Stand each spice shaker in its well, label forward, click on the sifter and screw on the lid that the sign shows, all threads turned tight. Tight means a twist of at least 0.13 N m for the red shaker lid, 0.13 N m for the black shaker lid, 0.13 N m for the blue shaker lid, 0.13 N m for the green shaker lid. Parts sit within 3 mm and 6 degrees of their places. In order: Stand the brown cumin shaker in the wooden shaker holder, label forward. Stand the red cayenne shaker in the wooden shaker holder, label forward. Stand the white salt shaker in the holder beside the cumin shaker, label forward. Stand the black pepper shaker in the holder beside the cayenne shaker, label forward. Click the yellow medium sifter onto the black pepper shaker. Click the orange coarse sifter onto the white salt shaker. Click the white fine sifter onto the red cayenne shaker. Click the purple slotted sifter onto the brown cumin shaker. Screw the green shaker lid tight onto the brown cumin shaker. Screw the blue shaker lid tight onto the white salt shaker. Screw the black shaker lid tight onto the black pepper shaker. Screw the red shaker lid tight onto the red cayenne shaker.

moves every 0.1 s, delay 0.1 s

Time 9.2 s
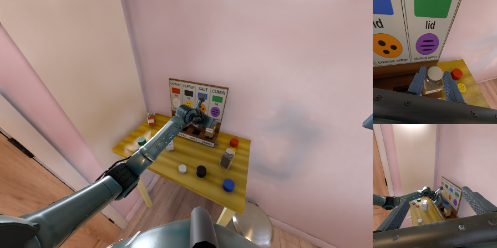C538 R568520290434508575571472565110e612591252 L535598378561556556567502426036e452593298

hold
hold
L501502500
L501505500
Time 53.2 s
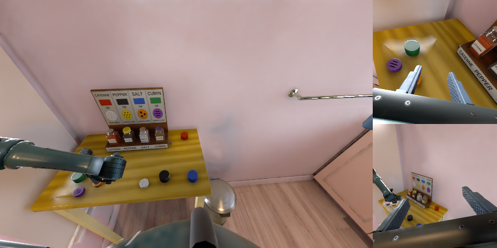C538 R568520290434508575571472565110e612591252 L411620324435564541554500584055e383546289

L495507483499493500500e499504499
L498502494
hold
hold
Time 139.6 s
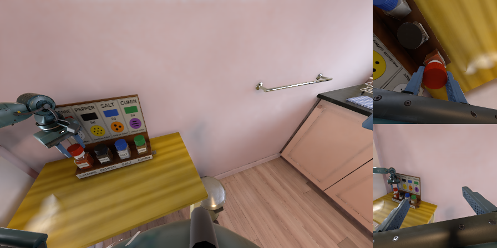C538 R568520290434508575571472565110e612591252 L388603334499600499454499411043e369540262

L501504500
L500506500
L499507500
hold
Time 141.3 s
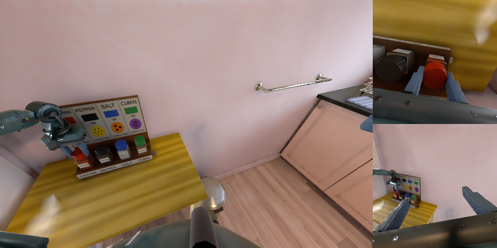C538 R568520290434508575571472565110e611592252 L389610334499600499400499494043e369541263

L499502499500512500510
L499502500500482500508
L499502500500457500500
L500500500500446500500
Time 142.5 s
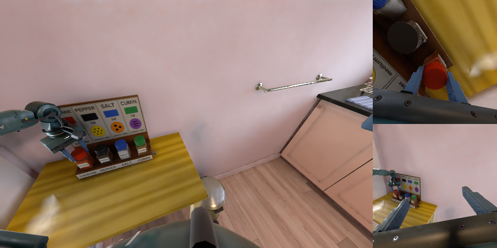C538 R568520290434508575571472565110e612591252 L388610334499600499444499417044e369541263

L500501500500556500500
L500501500500557500492
L500501499500554500500
L499501499500535500500
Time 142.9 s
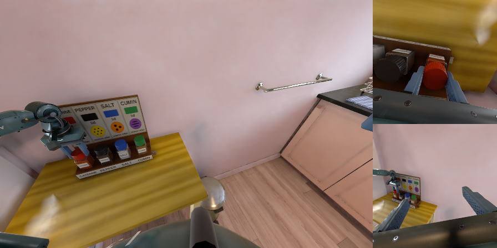C538 R568520290434508575571472565110e611591252 L388610334499600500401499484044e369541263

L499501500499512500510
Re501500500 L499501500499481500508e501496502
L500501500500457500500
L500498501500445500500
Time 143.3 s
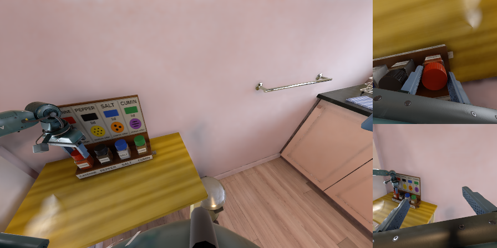C538 R568520290434508575571472565110e612591252 L388610333500600499400500504052e369541263

L500499499500443500500
L500500500500444500500
L500500500500447500500
L500500500500465500500
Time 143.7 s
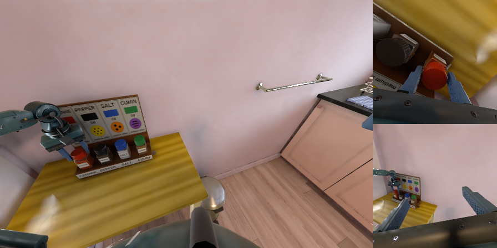C538 R568520290434508575571472565110e612591252 L388610334500600499436499423052e369541263

L500500500500488500487
L500500500500519500500
L500500500500543500500
L500500500500554500500
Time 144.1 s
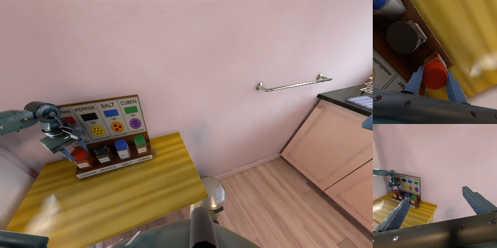C538 R568520290434508575571472565110e612591252 L388610334499600499437499422044e369541263

Re500501500 L500500500500557500500e500497501
L500500500500557500492
L500500500500554500500
L500501500500535500500
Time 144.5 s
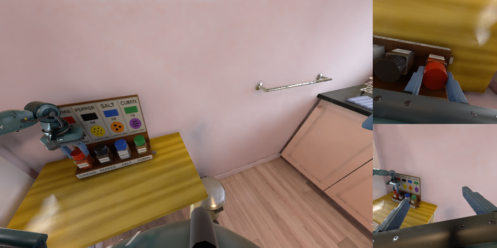C538 R568520290434508575571472565110e612591252 L388610334500600499401500484043e369540263

L500500500500512501510
L499500500500481501508
L499500500500457500500
L500500500500446499500
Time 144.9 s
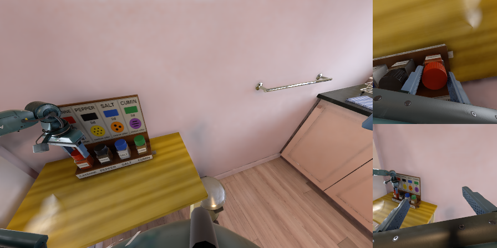C538 R568520290434508575571472565110e612591252 L388610334499600499400499503052e369541263

L501500499500444500500
L500500500500443500500
L500500500500446500500
L500500500500465500500
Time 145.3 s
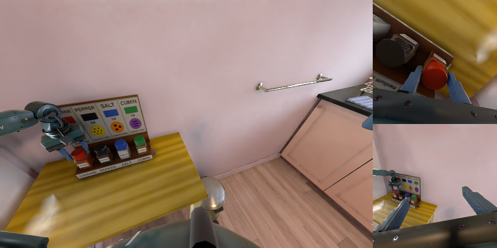C538 R568520290434508575571472565110e612591252 L388610334499600499429499429051e369541263

L500500500500488500487
L500500500500519500500e501497500
L500500500500543500500
L500500500500554500500
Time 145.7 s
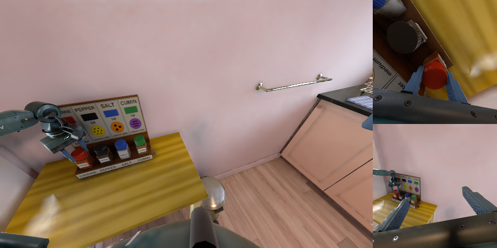C538 R568520290434508575571472565110e612591252 L388610333499600499444499417044e369541263

L500500500500557500500
L500500500500557500492
L500500500500553500500
L500500500500535500500
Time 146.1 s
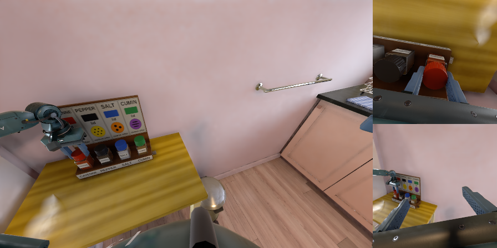C538 R568521290434508575571472565110e611592252 L388611334499600500401499484043e369542263

L500500500500516500504
hold
hold
hold
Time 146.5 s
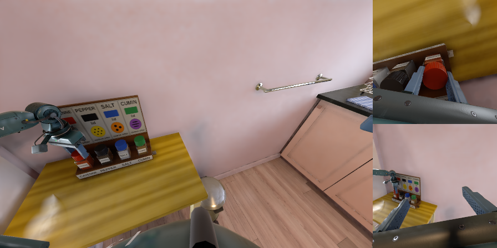C538 R568520290434508575571472565110e611592252 L388611334500600500401500517043e369542263

hold
L500500500500498500510
L500500500500493500508
L500500500499476500500
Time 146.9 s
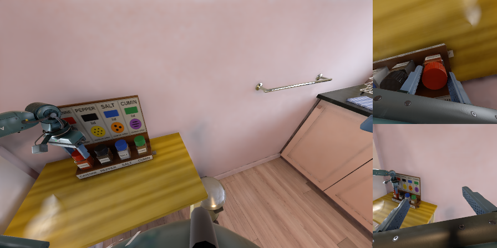C538 R568520290434508575571472565110e611592252 L388611334500600500401500515053e369542263

L500500500499458500500
L500500500500448500500
L500500499500445501500
L500500499500444500500
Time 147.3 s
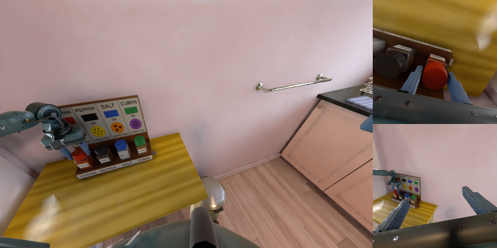C538 R568520290434508575571472565110e611592252 L388611334500600499411499454051e369542263

L500500500500447500500
L499500500500465500500
L500500501500488500487
L500500500500519500500
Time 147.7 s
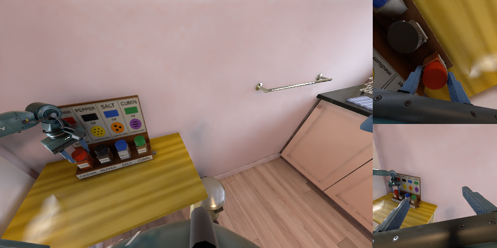C538 R568520290434508575571472565110e611592252 L388611333499600499454499411051e369543263

L500500500500544500500
L500500500500555500500
L500500500500557500500
L500500500500556500492e499498500
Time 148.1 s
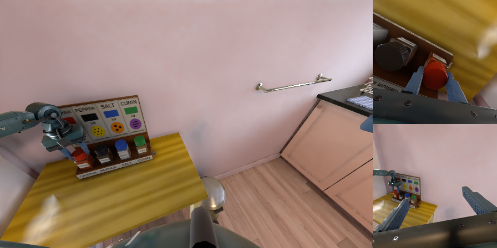C538 R568520290434508575571472565110e611592252 L388611334499600499407499464044e369543263

L500500500500553500500
L500500500500535500500
L499500500500514500510
L499500500500491500508
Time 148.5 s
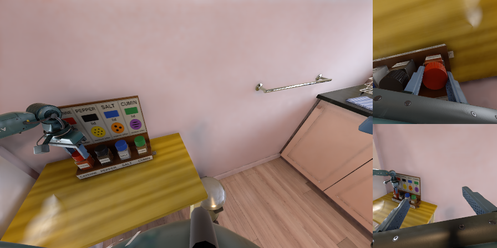C538 R568521290434508575571472565110e611592252 L388611334500600499401500515043e369543263

L499500500500475501500
L500500499500468501500
L500500500500469500500
L500500500500479500500
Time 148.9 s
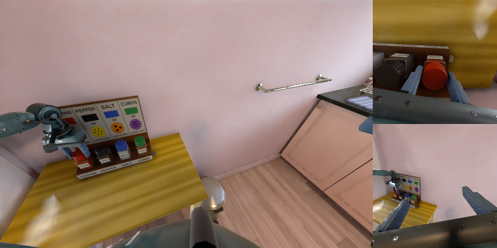C538 R568521290434508575571472565110e611592252 L388611333499600499402499480051e369543263

L500500500500492500487
L501500500500511500500
L500500500500527500500
L500500500500534500500
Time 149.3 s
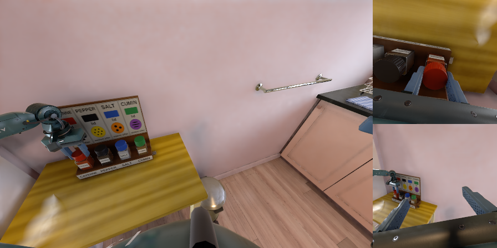C538 R568521290434508575571472565110e611592252 L388611334499600499402499479044e369543263

L500500500500533500492
L500500500500521500500
hold
hold
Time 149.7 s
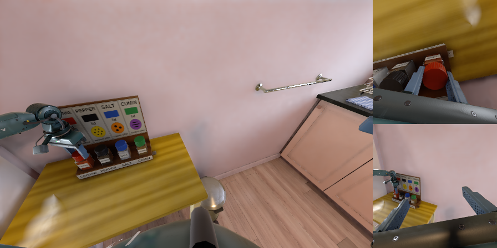C538 R568521290434508575571472565110e611592252 L388611334499600500401499517043e369543263

hold
R500499500 L500499500500499500510
L500499500500494500508
L500499500500479500500
L500500500499463500500
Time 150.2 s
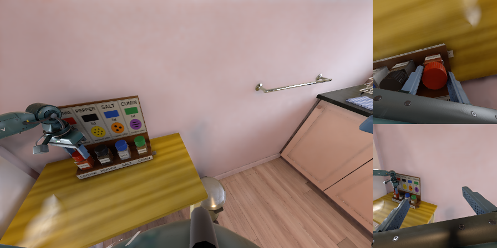C538 R568521290434508575571472565110e611592252 L388611334499600500401499513051e369543263

L500500500499454500500
L500500500500451500500
L500500500501450500500
L500500500500454500500
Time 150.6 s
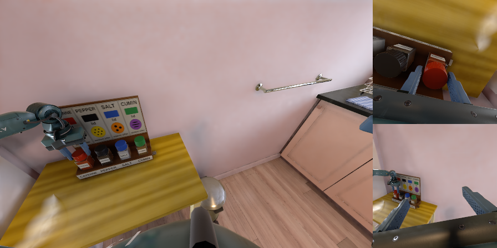C538 R568521290434508575571472565110e611592252 L388611334499600499412499453051e369544263

L500500500500469500500
L500500500500489500487
L500500500500517500500
L500500500500540500500
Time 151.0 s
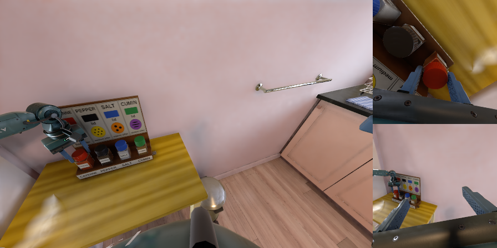C538 R568521290434508575571472565110e611592252 L388611334499600499441499419051e369544263

L500500500500550500500
L500500500500552500500
L500500499500552500500
L500501499500549500490
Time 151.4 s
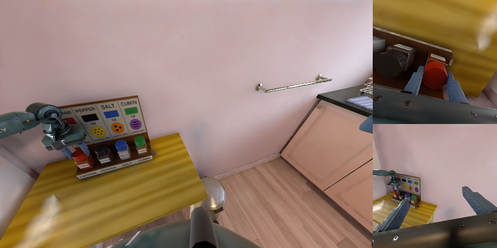C538 R568521290434508575571472565110e611592252 L388611334499600499404499471045e369544263

L499501500500532500500
hold
hold
hold
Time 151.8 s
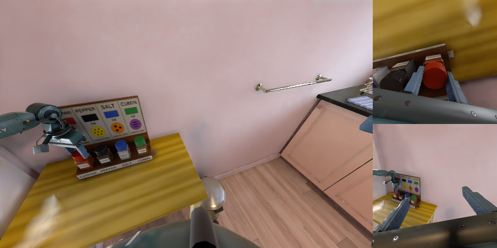C538 R568521290434508575571472565110e611592252 L388611334499600499401500515044e369544263

L499501499500503500517
hold
hold
hold
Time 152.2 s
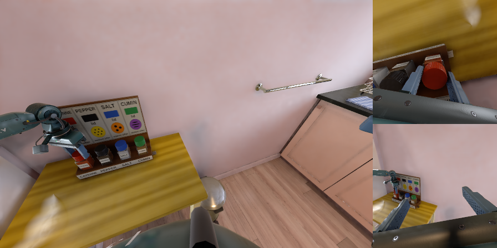C538 R568521290434508575571472565110e611592252 L388611334499600499401499516053e369544263

hold
hold
hold
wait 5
L501488500
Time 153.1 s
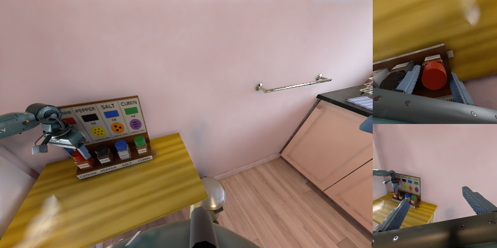C538 R568521290434508575571472565110e611592252 L388611333499600499402500517061e369544262

L501474499
L503466494
L507467487
L513475477
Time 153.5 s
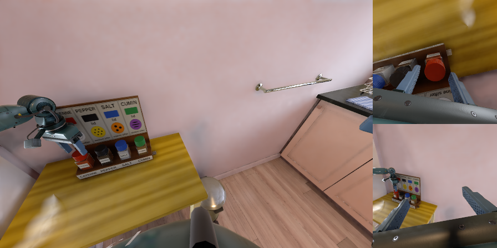C538 R568521290434508575571472565110e611592252 L389602333499600500402500517061e369543261

L519485469
L523494463
L524499462
L521502468
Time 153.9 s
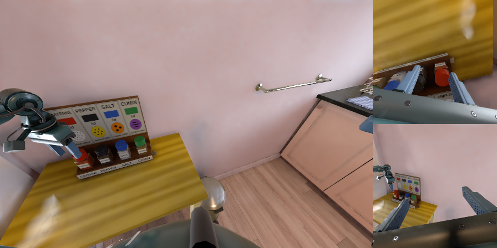C538 R568521290434508575571472565110e611592252 L396595320499600500401499517061e367542252

Re500500500 L516503476e499503486
L508502488
L502500497
hold
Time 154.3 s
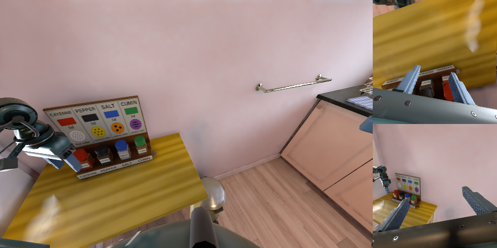C538 R568521290434508575571472565110e611592252 L403595310499600500401499517061e366542245

L500500500
hold
hold
hold
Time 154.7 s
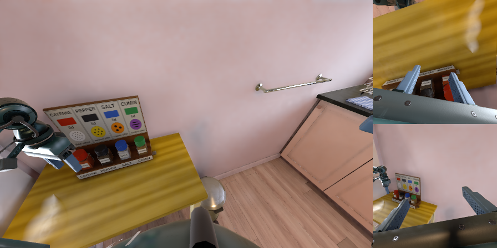C538 R568521290434508575571472565110e611592252 L403595310500600500401500517061e366542245

hold
hold
hold
hold
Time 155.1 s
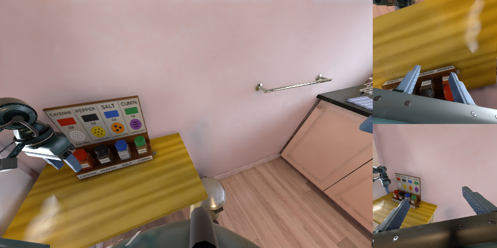C538 R568521290434508575571472565110e611592252 L403595310500600500401500517061e366542245

done
